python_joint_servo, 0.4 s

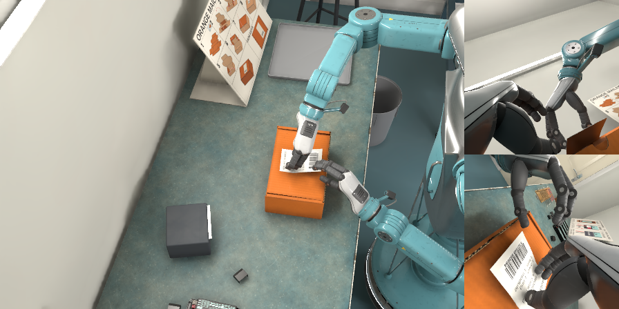R joints 95 15 -84 94 75 -53 -16, 527 85 900, 32 3 -95, -1 100 3, 29, tips 15 25 124, 20 68 125, 4 69 125. L joints -14 18 -11 137 15 4 5, 446 137 931, 86 -43 -28, -31 0 -95, 43, tips 15 -18 124, 21 -76 125, 4 -76 125. Torso joints 205. Base. Camera 429 959 2114, 18 -57 -80, -97 -24 -5
right.servo_j([1.665, 0.263, -1.459, 1.641, 1.307, -0.933, -0.277])
right.gripper.move(0.029)
right.move_thumb(0.015, 0.025, 0.124)
right.move_index(0.020, 0.068, 0.125)
right.move_middle(0.004, 0.069, 0.125)
left.servo_j([-0.241, 0.320, -0.193, 2.396, 0.260, 0.062, 0.079])
left.gripper.move(0.043)
left.move_thumb(0.015, -0.018, 0.124)
left.move_index(0.021, -0.076, 0.125)
left.move_middle(0.004, -0.076, 0.125)
torso.move(0.205)
base.move(0.000, 0.000, 0.000)

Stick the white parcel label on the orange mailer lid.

right.servo_j([1.674, 0.291, -1.487, 1.785, 1.234, -0.952, -0.135])
right.gripper.move(0.031)
right.move_thumb(0.015, 0.024, 0.124)
right.move_index(0.021, 0.071, 0.126)
right.move_middle(0.004, 0.070, 0.125)
left.servo_j([-0.417, 0.568, 0.145, 2.450, 0.429, 0.174, 0.266])
left.gripper.move(0.053)
left.move_thumb(0.015, -0.013, 0.124)
left.move_index(0.021, -0.081, 0.125)
left.move_middle(0.004, -0.081, 0.125)
